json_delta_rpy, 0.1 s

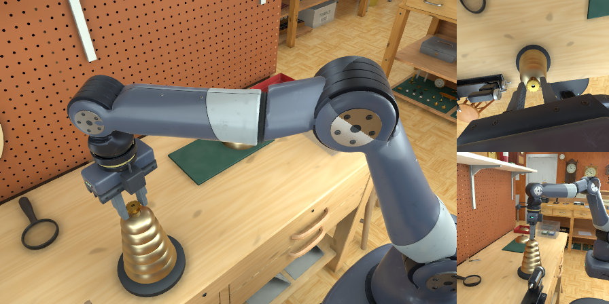R 463 376 216, 1 0 -100, 14 -99 0, 32. Base. Camera 29 487 715, 58 -46 -67, -63 -77 -2

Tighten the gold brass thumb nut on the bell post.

{"arm": {"rotation": {"roll": 0.0, "pitch": 0.0, "yaw": 0.4}, "grip": 0.14}}
